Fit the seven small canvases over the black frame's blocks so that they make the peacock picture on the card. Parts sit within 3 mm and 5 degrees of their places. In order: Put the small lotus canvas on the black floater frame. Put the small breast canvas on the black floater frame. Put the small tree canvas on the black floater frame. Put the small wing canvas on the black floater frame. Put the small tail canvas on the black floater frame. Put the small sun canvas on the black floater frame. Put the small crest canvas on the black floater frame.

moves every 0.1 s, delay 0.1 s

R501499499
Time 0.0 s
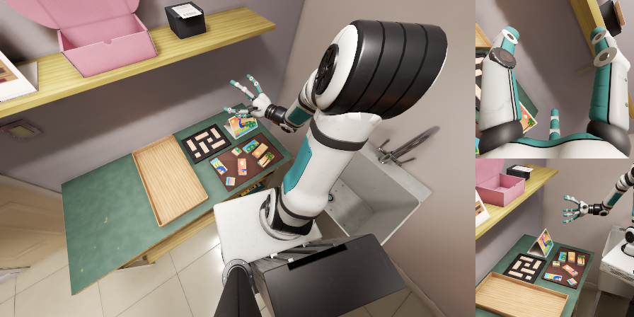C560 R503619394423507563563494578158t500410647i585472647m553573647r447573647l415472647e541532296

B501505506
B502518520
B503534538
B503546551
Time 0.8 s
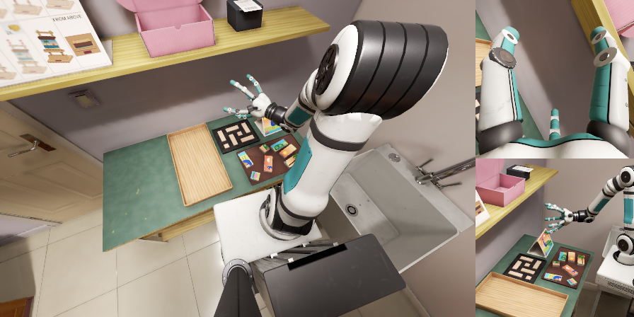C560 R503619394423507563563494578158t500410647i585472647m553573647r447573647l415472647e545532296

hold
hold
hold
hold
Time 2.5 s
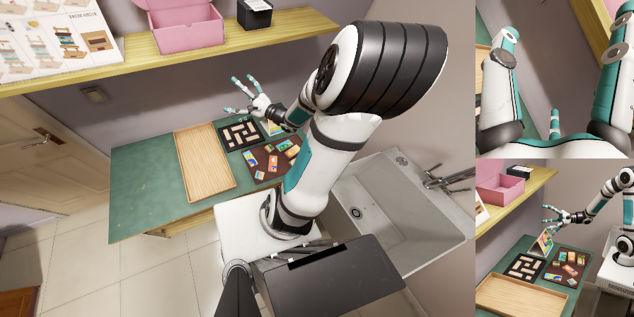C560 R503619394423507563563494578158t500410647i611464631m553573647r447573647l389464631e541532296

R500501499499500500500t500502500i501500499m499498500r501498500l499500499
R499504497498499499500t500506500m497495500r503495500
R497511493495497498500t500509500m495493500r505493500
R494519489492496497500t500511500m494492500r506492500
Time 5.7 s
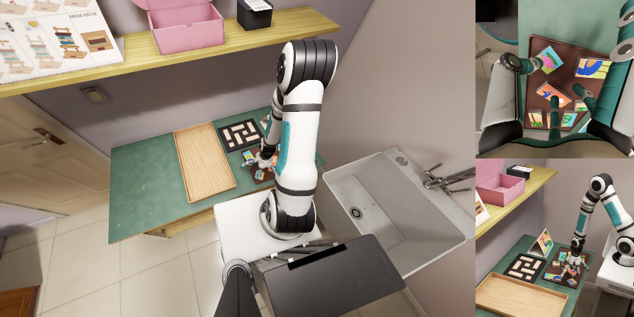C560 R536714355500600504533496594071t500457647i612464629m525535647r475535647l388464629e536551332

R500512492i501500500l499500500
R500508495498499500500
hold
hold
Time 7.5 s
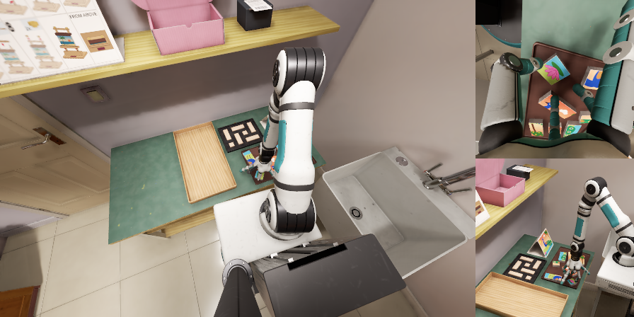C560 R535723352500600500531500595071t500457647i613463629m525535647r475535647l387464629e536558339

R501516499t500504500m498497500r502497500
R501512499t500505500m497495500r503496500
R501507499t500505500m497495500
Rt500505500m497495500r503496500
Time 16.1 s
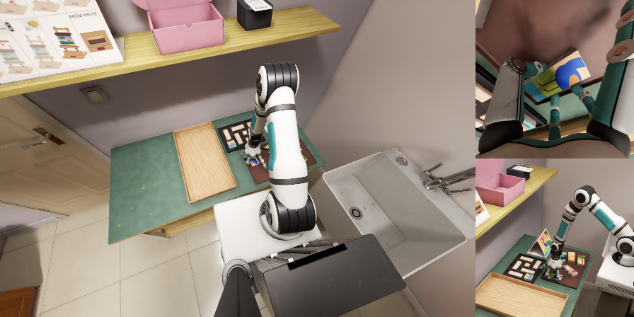C560 R524730382500600500411500454058t500465647i613464629m523532647r479529647l391465633e528571348

R501495499t500500499i496501503l499499499
R501490499t500502499i496501503m498497500r501497499
R501483500500501500500
R500477501501503501500
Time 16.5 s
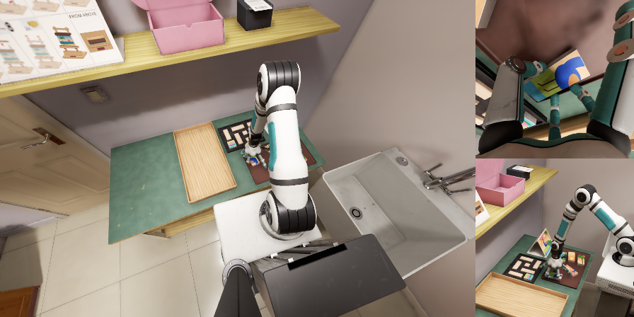C560 R524728382500600500411500454057t500464646i609465632m522530647r479529647l391464633e528570347

R498473504502509501500i499501502
R497472506502517501500
R495475511502526501500
R494480514503533502500i500499500
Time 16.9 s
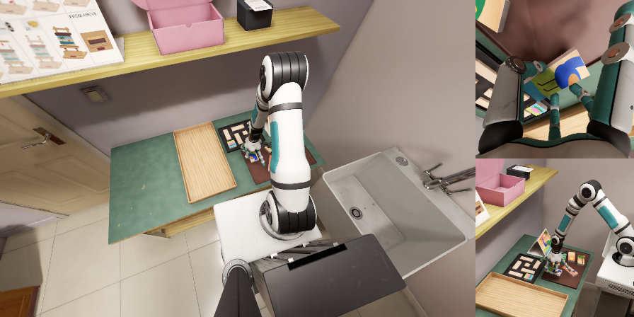C560 R523716385499600503404500471056t500464647i609465633m521529647r479529647l390464632e529562341

R493487515504537503500
R492493516504538503500
R492497516504538504500
R492499516504539505500
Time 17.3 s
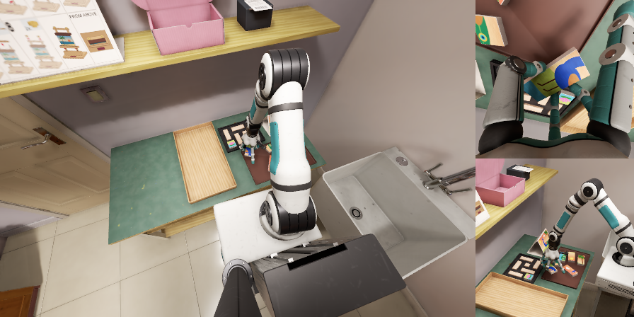C560 R519712392499600509403497525056t500464647i608464633m521529647r479529647l390464632e528559339

R492499516503539505500
R492499516501538505500
R493499516501538506500
R493499517501538506500
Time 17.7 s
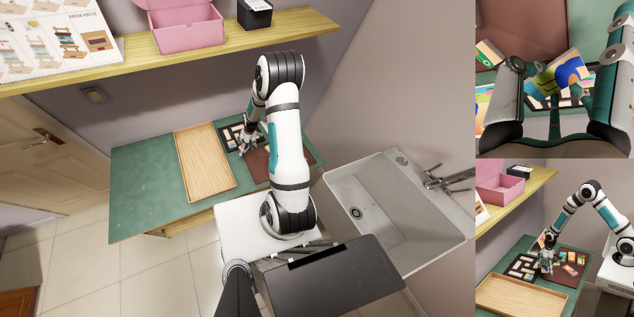C560 R516712398498599513427490568056t500464647i608464633m521529647r479529647l390464632e526561340

R492499516501538507500
R492499516501539507500
R493499516501539507500
R492499516501538507500
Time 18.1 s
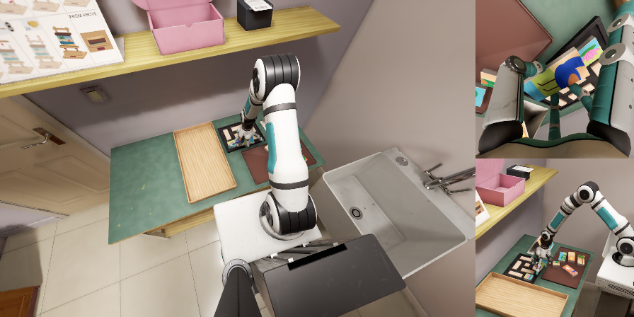C560 R512712407497599516484484597056t500464647i608464633m521529647r479529647l390464632e525563342

R492499516500538507500
R493499516498538507500
R493502517496538506500
R492506517495538505500
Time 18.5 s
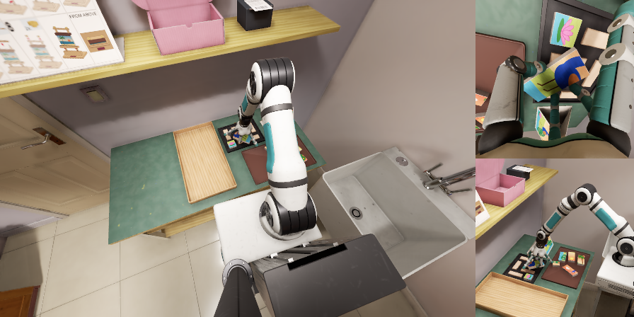C560 R508712414496599516541487590056t500464647i608464633m521529647r479529647l390464632e523567344

R492511517494538504500
R492514516493537503500
R494515514492533501500
R495515511493527500500
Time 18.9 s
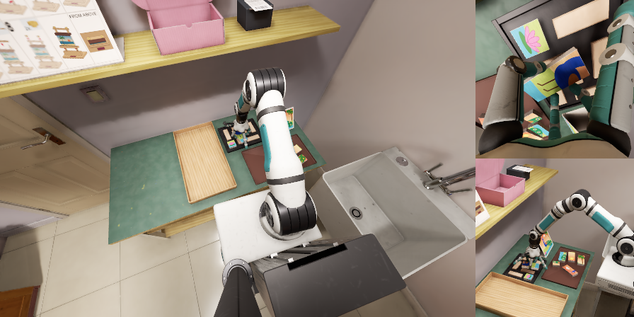C560 R505717421498600507583497556056t500464647i608464633m521529647r479529647l390464632e521576350

R497512507495517500500
R499508503497508500500
R501503501499503500500
hold
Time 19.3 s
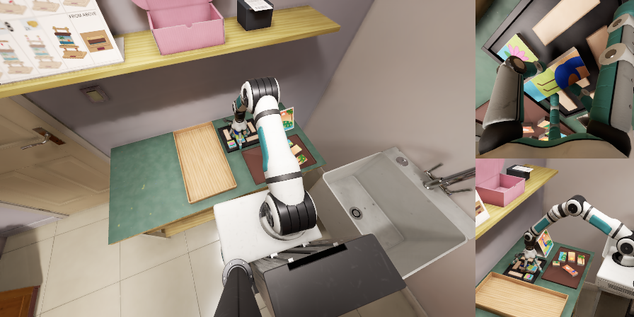C560 R503722423500600500593500537056t500464647i608464633m521529647r479529647l390464632e519586353

hold
hold
R500503500502498500500
R500506500504497501500
R501508499
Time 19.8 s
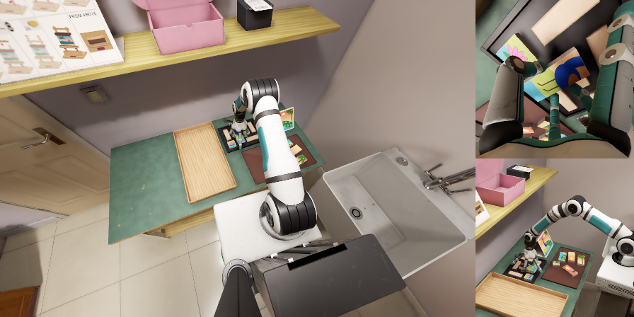C560 R503722424500600501593500537056t500464647i608464633m521529647r479529647l390464632e519586354

R501507500
R501508500
R501507499
R501506499
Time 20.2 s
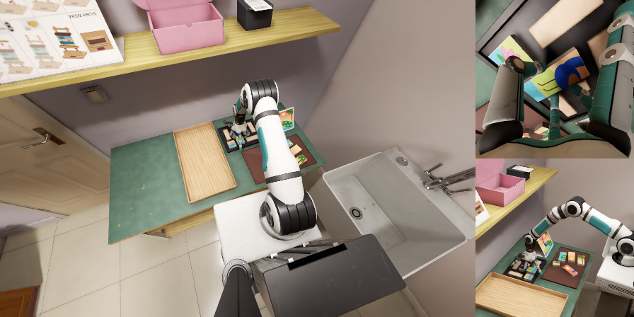C560 R503726424499600504592499539056t500464647i608464633m521529647r479529647l390464632e519588354

R501503499
R501501499
hold
hold
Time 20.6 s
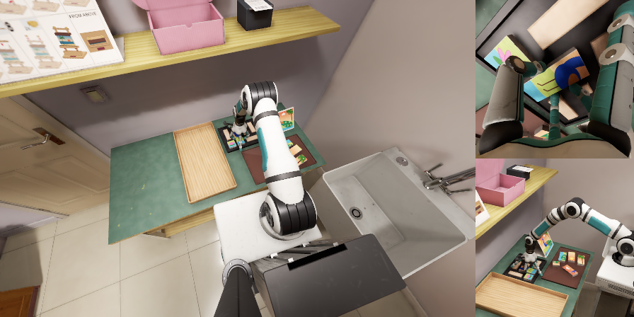C560 R503728424499600504592499539056t500464647i608464633m521529647r479528647l390464632e519590355

Rt500502500m500499500r500499500
Rt500501500
R501498499t500499500m500501500r500501500
R501497499m500501500r500501500
R501495500t500499500m501501500r499501500
R501491500t500499500m501501500r499501500
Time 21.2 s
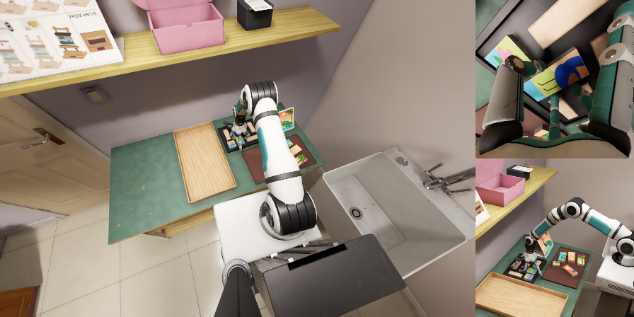C560 R503728424499600504592499539058t500463647i608464633m521530647r479529647l390464632e519589355

R502485498501499500500i501500499m501502500r498502500
R505479496502498500500i502500498m501501500r499501500l498500498
R515475491505493500500t500497500i503499497m502502500r498503500
R528475485508486500500l497499497
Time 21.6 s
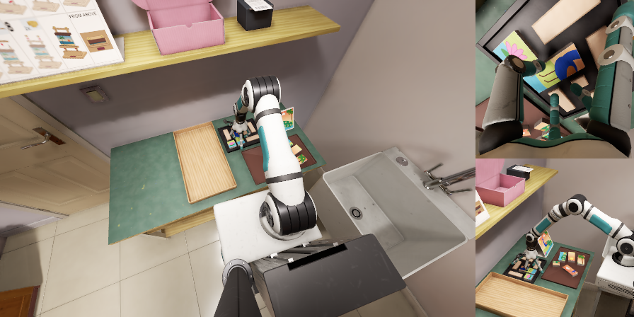C560 R505721423499600506591498541061t500462647i608465634m523532647r477531647l390464632e520584353

R543477477509478499500
R554481472508473496500
R560488469507470493500i504499496l496499496
R561494468505469492500
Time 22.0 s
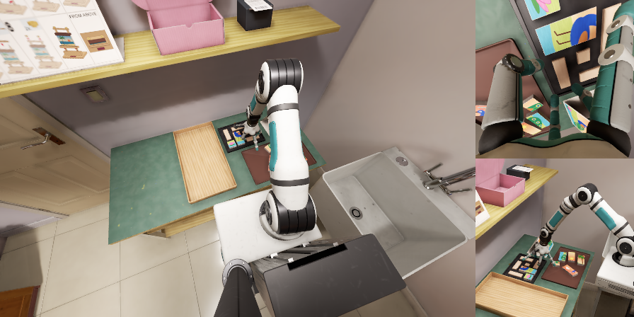C560 R521713415498598517576490565065t500459647i609464633m524533647r476533647l390464632e529568346

R561498468502469491500i503500498
R561500469500469490500
R560500469497469491500i504499496l498499498
R560500470494469492500
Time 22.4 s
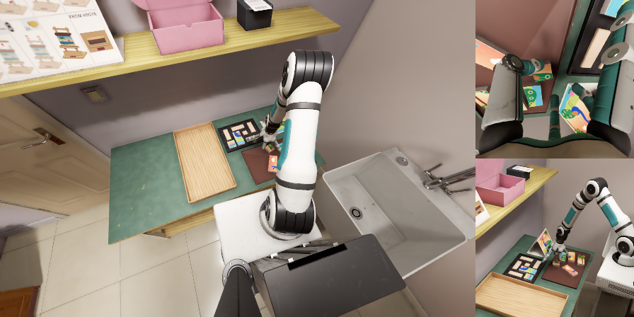C560 R549712400501598521532480592066t500459647i611464631m524533647r476533647l389464631e542561341

R558501471493470493500i502499498l497499497
R557504471492471494500
R557507472491470496500
R557510472491470497500
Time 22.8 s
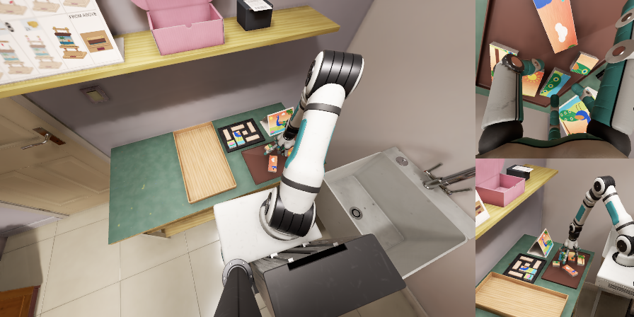C560 R571713389503599514493487599066t500459647i613463629m524533647r476533647l389464631e556559337

R553512473492472499500
R546513477494476500500
R533511484495483500500
R518508490497490500500
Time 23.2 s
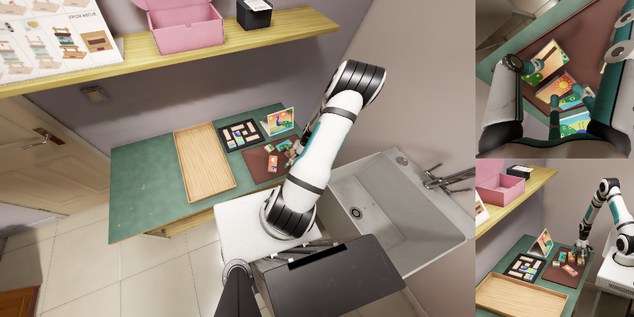C560 R593718378500600504454497589066t500459647i613463629m524533647r476533647l389464631e571564335

R507504496498496500500
R501501498499499500500
hold
hold
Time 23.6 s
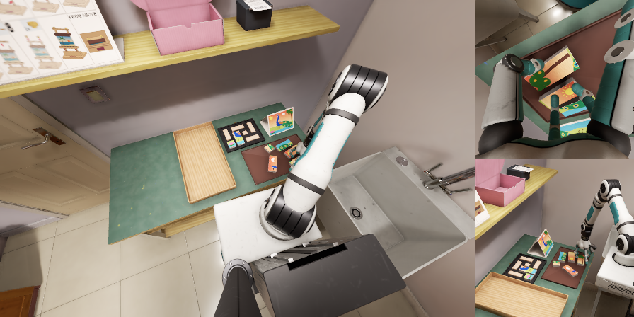C560 R598720376500600500446500584066t500459647i613463629m524533647r476533647l389464631e574567335

R500499499
hold
R499501499
R498507499
R498514499
R498518499
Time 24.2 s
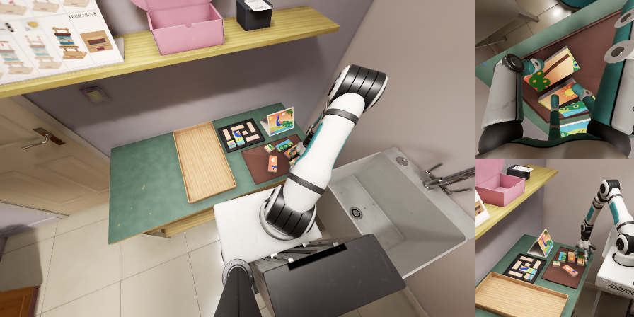C560 R598722376500600500446500584066t500459647i613463629m524533647r476533647l389464631e574568336

R499517499t500503500m498497500r502498500l498499498
R499514498t500506500m496495500r503495500
R500509499r503495500
R500504499t500506500m496495500r503495500
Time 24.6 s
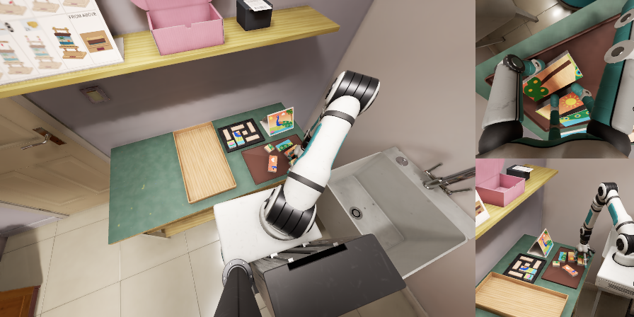C560 R597728376500600500446500584063t500460647i613463629m523532647r477532647l389464631e576574339

Rt500501500m496495500r502498500
Rt500503499i499500501m498497499r501498499l500501500
Ri498501502l501501501
R500498499i497501502m500499499l502501502
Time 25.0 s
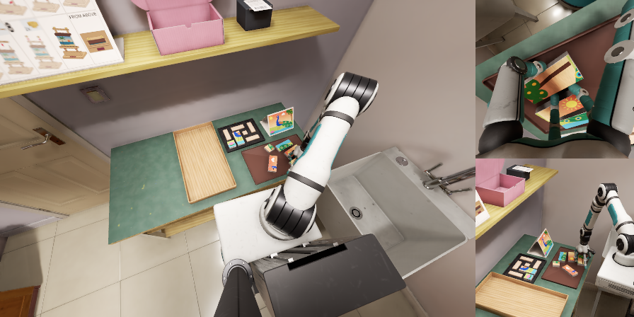C560 R597730376500600500446500584055t500464647i613463629m520528648r479529647l388463630e576575340

R500493499i497501502
R499486499i497501502m500498499
R498476500i498501502
R496468503501498499500
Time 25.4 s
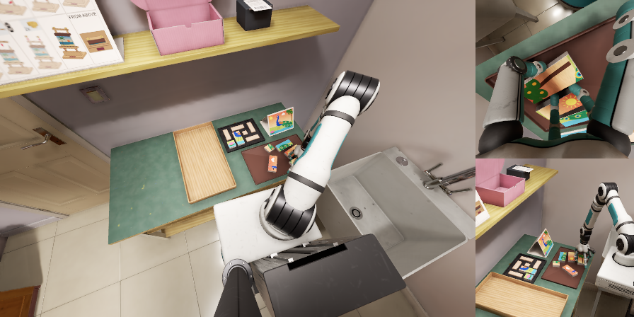C560 R597728376500600500446500584055t500464647i609464632m520529647r479529647l391465632e576572339

R488464510503494498500
R478463520505488497500
R467467531507482496500
R459473539509478495500
